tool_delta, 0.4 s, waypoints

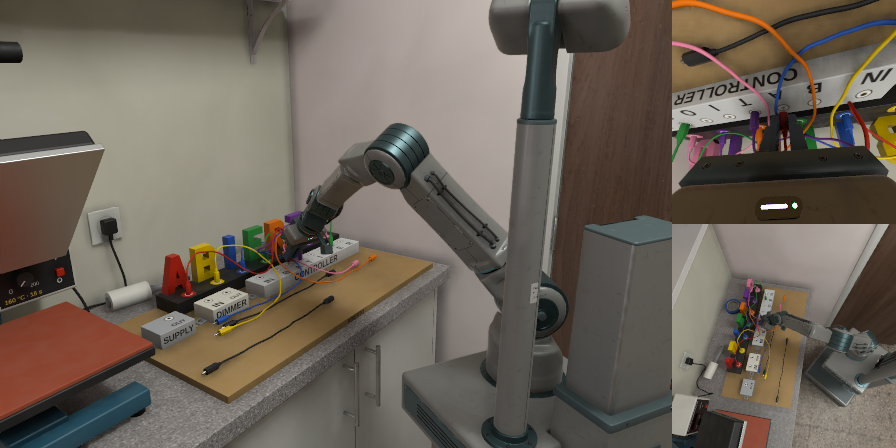R -134 484 1340, -44 76 47, -73 0 -68, 13. Base. Camera 568, -1 29 96, 100 2 0

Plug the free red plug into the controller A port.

R506500507500502500487 B500500500
